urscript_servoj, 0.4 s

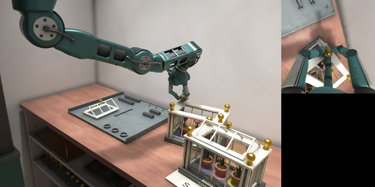R joints 15 63 38 30 -114 39, 684 -97 183, 36 0 -93, 59 -78 22, 20, tips 0 -17 153, 17 10 153, -16 9 153. Torso joints 706. Base. Camera -224 -667 573, 69 64 -34, 69 -73 2
servoj([0.2650, 1.1008, 0.6682, 0.5211, -1.9811, 0.6838])
rq_move(220)
set_thumb([0.000, -0.017, 0.153])
set_index([0.017, 0.010, 0.153])
set_middle([-0.016, 0.009, 0.153])
set_torso([0.706])
set_base([0.000, 0.000, 0.0000])

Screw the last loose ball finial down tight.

servoj([0.2267, 0.9605, 0.9756, 0.5606, -1.8511, 1.2471])
rq_move(250)
set_thumb([0.000, 0.003, 0.141])
set_index([-0.009, -0.005, 0.136])
set_middle([0.009, -0.005, 0.136])
